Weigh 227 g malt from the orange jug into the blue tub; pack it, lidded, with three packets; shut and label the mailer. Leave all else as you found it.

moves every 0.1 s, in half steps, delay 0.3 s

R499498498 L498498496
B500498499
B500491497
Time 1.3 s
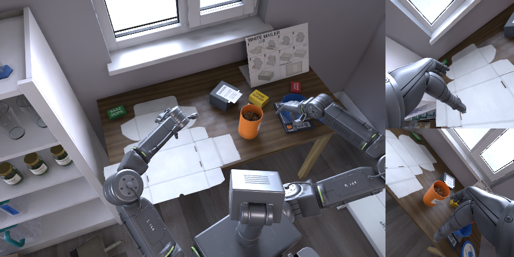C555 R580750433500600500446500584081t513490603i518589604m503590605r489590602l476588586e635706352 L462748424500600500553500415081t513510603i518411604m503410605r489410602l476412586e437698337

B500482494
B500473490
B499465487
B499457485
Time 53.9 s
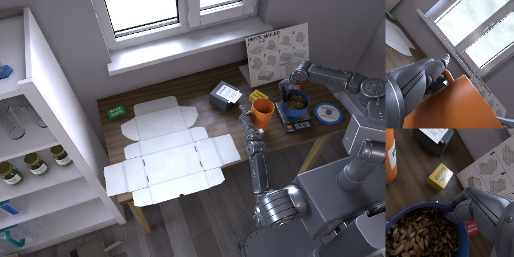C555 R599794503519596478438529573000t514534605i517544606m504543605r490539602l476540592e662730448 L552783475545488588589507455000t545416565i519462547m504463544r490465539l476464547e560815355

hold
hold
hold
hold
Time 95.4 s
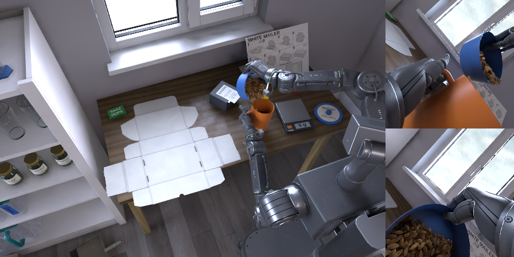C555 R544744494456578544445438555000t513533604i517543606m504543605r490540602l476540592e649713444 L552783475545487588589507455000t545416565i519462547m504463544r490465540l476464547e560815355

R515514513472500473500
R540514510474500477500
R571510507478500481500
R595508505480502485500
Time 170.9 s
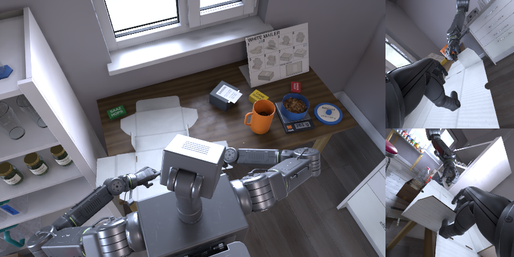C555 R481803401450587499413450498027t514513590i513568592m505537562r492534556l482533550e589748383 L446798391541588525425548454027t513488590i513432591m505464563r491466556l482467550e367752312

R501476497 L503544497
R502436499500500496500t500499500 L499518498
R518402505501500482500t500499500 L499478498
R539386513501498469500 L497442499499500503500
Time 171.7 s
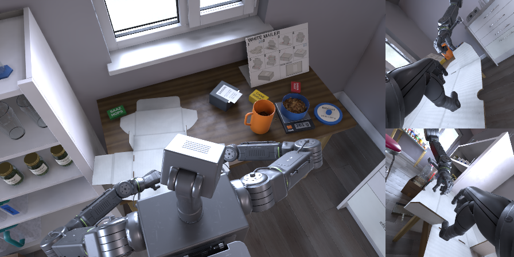C555 R484795402460591499409460497029t513511591i513568592m505537562r492534556l482533550e589740387 L451805392542587526426549454028t513489590i513432591m505464563r491466556l482467550e373761314

R626516582501502478500 L369466488477498535500
R623530589499502483500 L354496495483500525500
R606546596499506489500 L349518502489502518500
R590562604499512494500 L349528508492502515500
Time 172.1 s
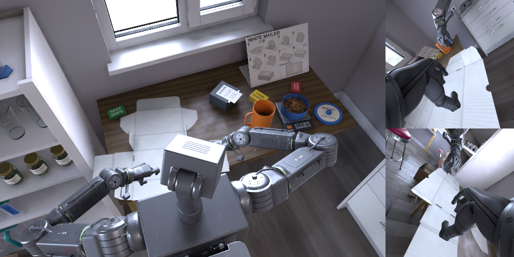C555 R505790412481598500402481498029t513511591i513568592m505537562r492534556l482533550e596727383 L437790389523596515418527450028t513489590i513432591m505464563r491466556l482467550e363745315

R577574608501516497500 L358546522493500510500
R569578605501518497500 L367562537e506514522
R553578577 L376576547
R534572546502508499500 L388580548
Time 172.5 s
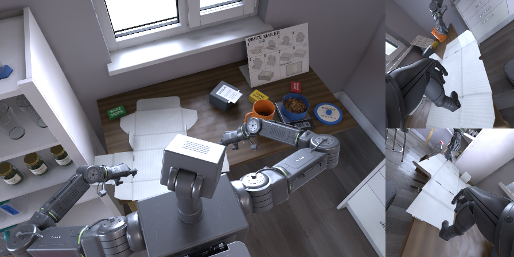C555 R522798429487599500401487502029t513511591i513568592m505537562r492534556l482533550e597727382 L411793390512599508416514448028t513489590i513432591m505464563r491466556l482467550e360737309

R518550516 L417578534
R508526503 L450572516
L478550504
L493526499
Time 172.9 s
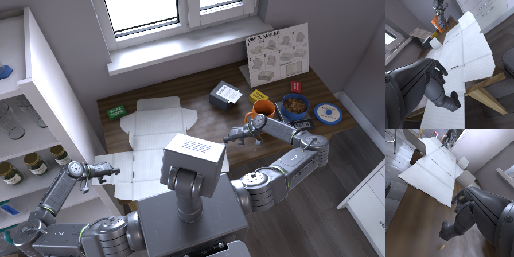C555 R531811442487599501401487509029t513511591i513568592m505537562r492534556l482533550e592734386 L390805397511599506416513448028t513489590i513432591m505464563r491466556l482467550e362741313

hold
hold
hold
hold
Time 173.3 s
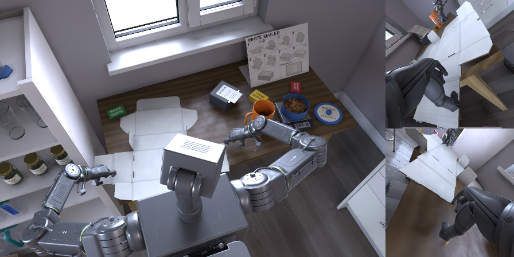C555 R531813442487599501401487510029t513511591i513568592m505537562r492534556l482533550e591736386 L386813399511599507416513448028t513489590i513432591m505464563r491466556l482467550e364746317

R492476497t501505500i501495500 L502470499t500495500i500505500
R479452499e504476505 L510442502
R453428502501500497500t501505500i500496500 L538418515499502503500t500497500i500502500
R427420505t500501500i500498499 L570412532499504503500t500497499i500503499m500500499r500500499l500500499
R407418508500498496500t500505499i500494498m500500498r500500498l500500498 L598414545497506503500t500501500i500501500m501500500r500500499l500501500
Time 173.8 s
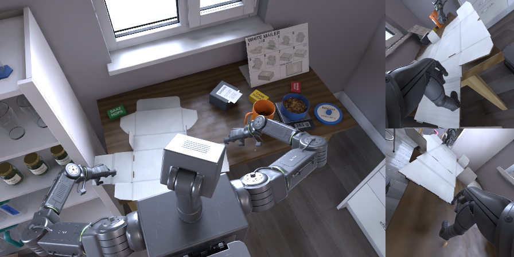C555 R531811442488599501401487510026t513513591i514565592m505537562r492534556l482533550e591735386 L386811399510599507416512448025t513486590i513435591m505464563r491466556l482467550e364746317

R395422511498498496500t500501500i500499500m500499500r500500499l501500500 L610416552497506503500t500501500i500502500e509490562
R388426515498498496500t500502500i500497500m500500499 L613420558497504503500t501496500i501507499m500500498r500500498l500500499e516490577
R384434516500500496500t500498500i499503501m500500501r500500501l500500501 L604428567497504503500t501500500i500501500m499500500r500500501l500499500e524492590
R380450523500500496500 L567448592499504503500i499498500r500500501e539500603
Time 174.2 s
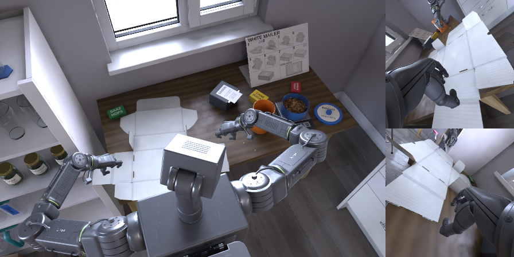C555 R518798443490599501401490509018t513517590i514560590m505537562r492534555l482533549e591731389 L398796405508599505414510450021t513484590i514438591m505464562r491466555l482467550e363742320

R374468528 L526472618499504503500t500502500m500500501l500500501e555502618
R372484533500498496500i500501500 L493494636499504503500i500498501
R375494534e392504561 L477508641
R398516528 L475524626501502502500
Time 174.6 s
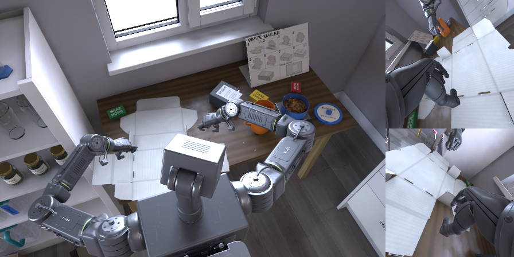C555 R498788447493600501401493509020t513516590i514562591m505536562r492534555l482533550e581729399 L413785418506600504413507452020t514484590i514439591m505464562r492466555l482467550e366740334

R427538518 L477540603
R460552510 L487552561
R484552503 L493558528
R497548499 L498556505
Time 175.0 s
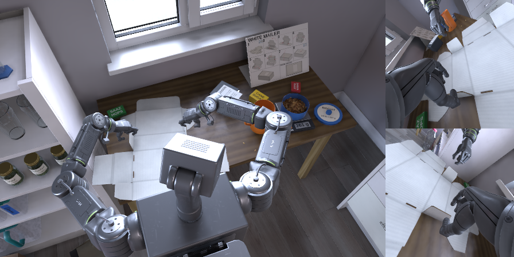C555 R478788453495600500400495508021t513516590i514563591m505536562r492534555l482533550e564730409 L410787441506600502412506453021t514484590i514438592m505464562r492466556l482467550e380740356

R498542496 L498550496
R498528496 L498532496501500502500
hold
hold
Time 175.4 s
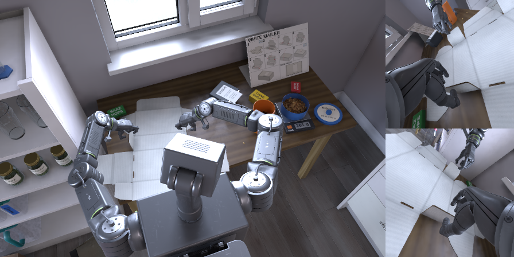C555 R475797454494600501400494508021t513516590i514563591m505536562r492534555l482533550e558735410 L409797447505600502412506453021t514484590i514438592m505464562r492466556l482467550e391742365

L500500496
R501498497499500498500
hold
hold
hold
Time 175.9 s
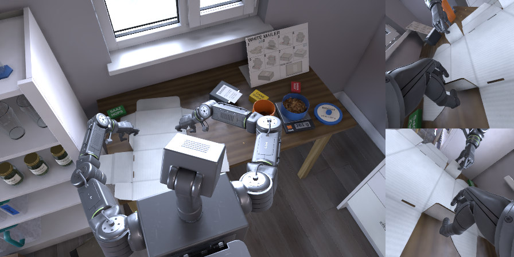C555 R475800454494600501400494508021t513516590i514563591m505536562r492534555l482533550e557737410 L408800447505600503412505454021t514484590i514438592m505464562r492466556l482467550e393743366

hold
hold
L502498495
Lm500499501
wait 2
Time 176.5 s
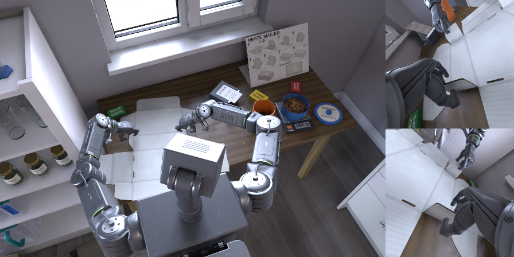C555 R475800454495600500400495508021t513516590i514563591m505536562r492534555l482533550e556737410 L408800447505600503412505454021t514484590i514438592m505464562r492466556l482467550e393743366

R501502497t500502500i500497500 L500500496t500498501i500503500
R501504497t501505500i501495500 L500502496t500495501i500505500m500501500
L500502496t500495500i500505500
Ri501495500 Li500505500
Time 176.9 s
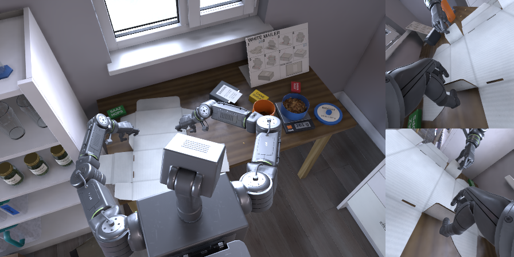C555 R475800454495600500400495508021t513516590i514563591m505536562r492534555l482533550e556737410 L409800447505600503412505454021t514484590i514438592m505463563r492466556l482467550e392744365

Rt500502500i500495500 L501500497i501505500
Rt500502500i500495500 Lt501498500i501505500
Rt500502500i500495500 Lt501498500i501505500
Rt500503500i500495500 Lt500497500i500505500
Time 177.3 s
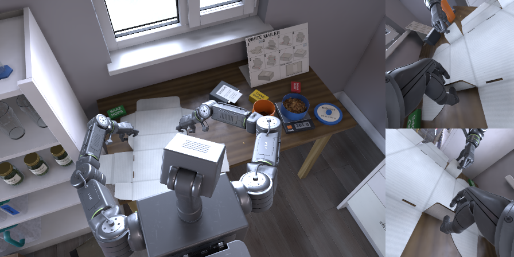C555 R475801454495600500400495508013t514521590i515556591m505536562r492534555l482533550e556737410 L408801447505600503412505454013t514479590i514444592m505464563r492466556l482467550e392744365

Rt500503500i500495500 Lt500496500i500505500
Rt500504500i500495500 Lt500498500i501505500
Rt500504500i500495500 Lt500501500i501506500
Ri501495500 Li501505499
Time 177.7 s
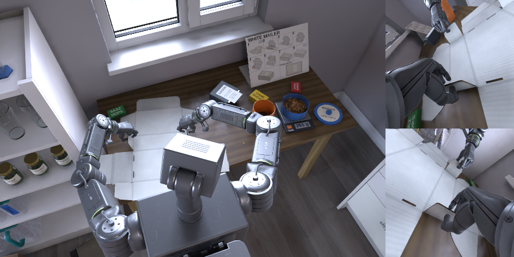C555 R475801454495600500400495508007t514524590i515551592m505536562r492534555l482533550e556737410 L408801447505600503412505454007t514477591i515450592m505464563r492466556l482467550e393744365

Rt500503500i501495499 Lt500498499i500501499m500500499
R502498499t500500499i500499499 L502498495t500494498i500503498m500500498r500500499l501500499
R508498507500494500500t500502498i500498498m500500499r500500499l500500499 L508498490501494502500t501491497i501505497m500500497r500500497l501500498
R514498516500486500500t501505497i501496497m500500497r500500497l501500498 L517498483500488500500t501491497i501506497
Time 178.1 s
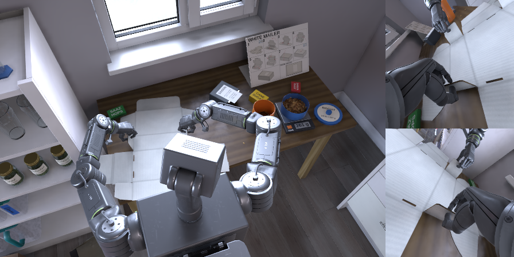C555 R475801454495600500400495508001t514527591i516545592m505536562r492534555l482533550e556738410 L408801447505600503412505454005t514477591i516456592m505464563r492466556l482467550e393744365

R518500520500480500500t501506497i501495497 L522498476500484500500t501491496i501505497m500500497l501500498
R521498521500478500500t501507498i501494497m500500497l501501498 L523500474500482500500t502490496i501505498r500500498l501500498
R523498520502476499500m500500497r500500498l501500498 L525500473500482500500m500500497r500500498e467506467
R520498519501478502500r500500498 L526500475499482498500r500500498l500500498e473502471
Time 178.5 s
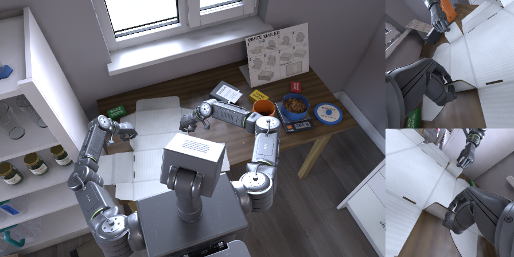C555 R476801455495600500400495503000t515529589i516543590m505537560r492534554l482533549e556738410 L410801446504600503414505450000t513473590i517460589m505463560r492466553l482467548e390745363

R514498511500484500500t501507497i502493496m500500497r500500498l500500498 L526500475499484498500m500500497r500500498l500500498
Rr500500498l500500498 L522502476499484498500t503491496r500500498
Rm500500497r500500498 L517502483
L508502490i501506496m500500498r500499498l500499498
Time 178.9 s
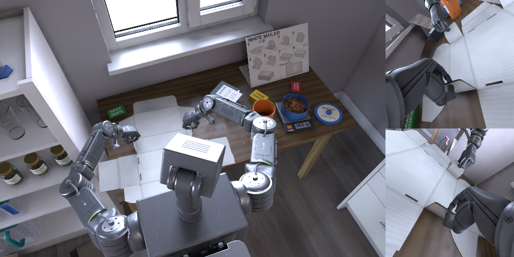C555 R480801459494600499401494489000t515529590i516543591m505537557r492534551l483533547e552739410 L414801442504600503419505441000t513472590i516459590m505463557r492467551l483467546e384746357

Rm500500498r500501498l500501498
hold
hold
R504496500m500501499r500501499l500501499 L505498496502498499500t503492497m500499499r500499499l500499499
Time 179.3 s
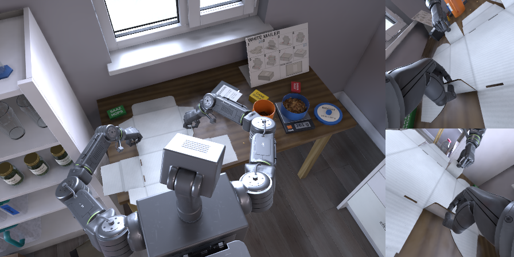C555 R480801460495600499401495487000t515529590i516543591m506537554r492533549l482533545e551739411 L417801440504600503423505437000t513472590i517459590m505463554r492466549l482466544e381746354

R508494503500498500500 L509498496
R510494507500496500500 L514496496500496500500
R510496507 L514498498500496500500
Rr499501499
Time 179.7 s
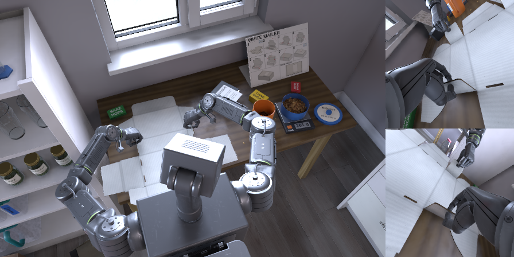C555 R480801460495600499401495487000t514529590i516543591m506537553r492535548l482534543e551739411 L417801440504600504423505436000t513471590i517459590m505462553r492465548l482465543e381746353

R504498500502498499500
hold
L501498497
hold
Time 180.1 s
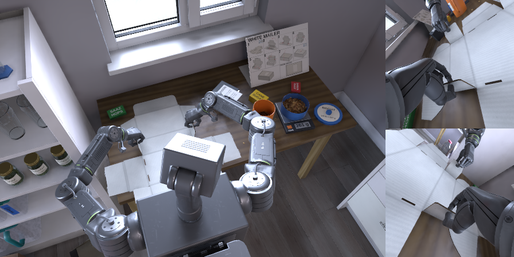C555 R482800461495600499401495485000t515530590i516542591m506538553r492535547l482535543e551739411 L419801440504600504424506435000t513471591i517459590m505462553r492465547l482465542e381747353

hold
Rt501503498i501497498 Lt502496498i500504497
Rt500499500i500499500 Lt499500500i500501500
Ri500501500 Lt500501500i500499500
Rt500498500i500502500 Lt500502500i500498501
Rt500498500i500503500 Lt501502500i500497501
Rt500497500i499503500 Lt500503500i500497501
Rt499492501i498511500m500499504r500499503l500500502 Lt500508500i499488500m500501504r500501503l500501503
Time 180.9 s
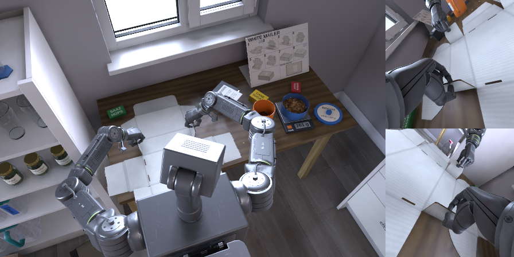C555 R482800461495600499401495485000t515529590i516543591m506538553r491536547l482535543e551739411 L419801439504600504424506435000t512472591i517459591m505462553r492465547l482465542e381747353

Rt499488501i498516500m500500505l500499502 Lt500511500i498484500m500502506
Rt499486501i498519500m500500505r500499506l501498505 Lt500515500i497481500m500502506r500502504l500502505
Rt499489500m500500505r500500504l500499503 Lt500511501i497485500m500500505r500500505l500501503
Rt499494500i499507500m500500504r500500502 Lt500506500m500499504r500500504
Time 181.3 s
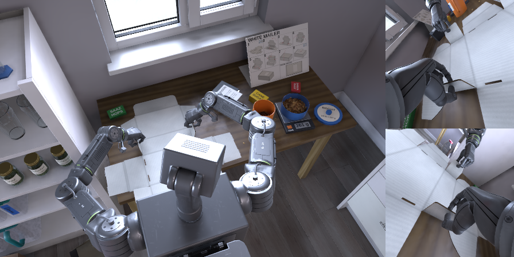C555 R482800461495600499401495485005t514525590i515548591m506537553r491535547l482535543e551739411 L419801440504600504424506435005t513476591i517454592m505462553r492465548l482465543e381747353

Rt499499499m500499504r500500502l500500501 Lt500500499l501500501
Rl501500501 Lm500500502r500500502l501500502
Ri500501500l501500501 Lm500500502
Rr500500502l500500501
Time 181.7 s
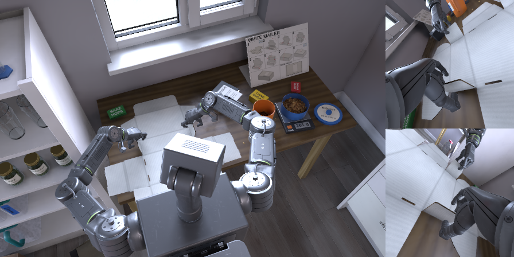C555 R482800461495600499401495485028t513511591i513566591m506537560r491535552l481533547e551739411 L419801440504600504424506435029t513490591i514433592m505464560r492466554l482467548e381747353

Rl500500501 Lm500500502l500500501
R500484496l500500501 L500486496
R500458491 L500462491
R493448466501502497500r500499500l501500501e533468500 L502452466502504499500
R483456422502504495500e554468493 L501460422503510497500
R477482380501504493500e560474487 L502480385504516494500m500500499
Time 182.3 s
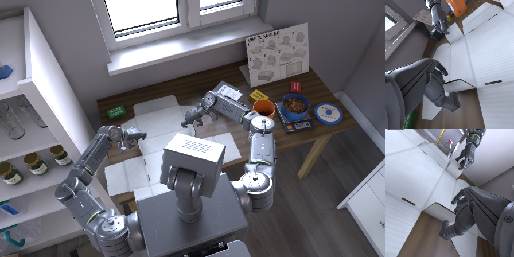C555 R482800461495600499401495485028t512512590i513568591m506536562r491534555l482533549e551739411 L419800439504600504424506435028t513489590i513432592m505464562r492466556l482467550e381746353

R476504359499504494500e554486484 L500496363504518494500
R482528356e544500482 L501508356504518494500
R488548360e534510482 L501516356504516494500
R492562369 L502526358
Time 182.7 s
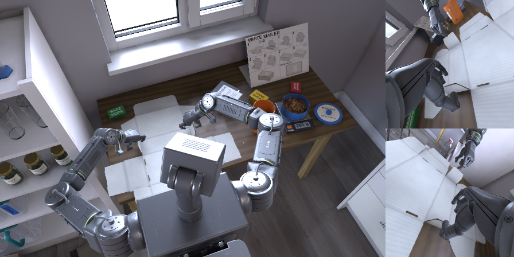C555 R480793451498600501401498487028t512512590i513568591m506536562r491533555l482533550e559734410 L419794429505600505422508438028t513489590i513432592m505464563r492466556l482467550e373744344

R494570377 L501536360500506496500
R497572402 L500548368
R498568439 L501558378
R500554471 L500562405
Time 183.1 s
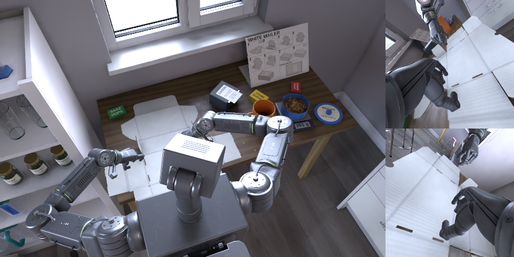C555 R477800427500600501401500488028t512512590i513568591m506536562r491533555l482533550e566734407 L419796406509599508417512446028t513489590i513432592m505464562r492466556l482467550e364743325

L502562442e499500474
L502550475
R502502499502500499500 L501530493
hold
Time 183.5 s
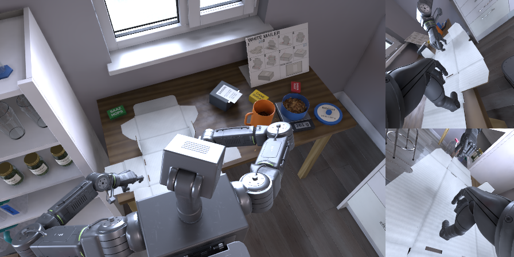C555 R477811415499600500401499488028t512512590i513568591m506536562r491533555l482533550e567740405 L420805385510599508416513446028t513489590i513432592m505464562r492466556l482467550e361740309

hold
hold
hold
hold
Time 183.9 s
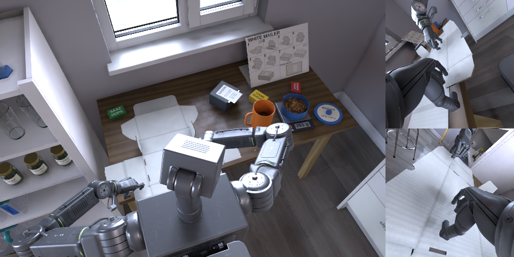C555 R477813414500600500401500488028t512512590i513568591m506536562r491533555l482533550e567741404 L420811382510599507416513447028t513489590i513432592m505464562r492466556l482467550e362741309

hold
L503500501
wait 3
R500506500 L500514500
R500514500 L500526500
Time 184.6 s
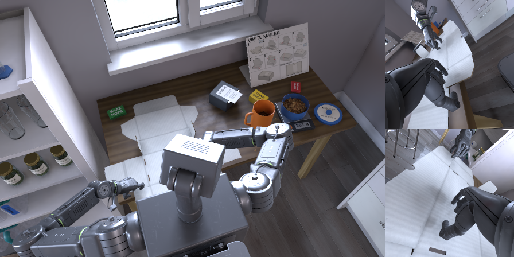C555 R477813414500600501401500487028t512512590i513568591m506536562r491533555l482533550e567741405 L420812382510599507416513447028t513489590i513432592m505464562r492466556l482467550e362742309

R499518498 L507522501
R501518497 L517506503
R501512497 L524494504
Rt501499500 L525488506
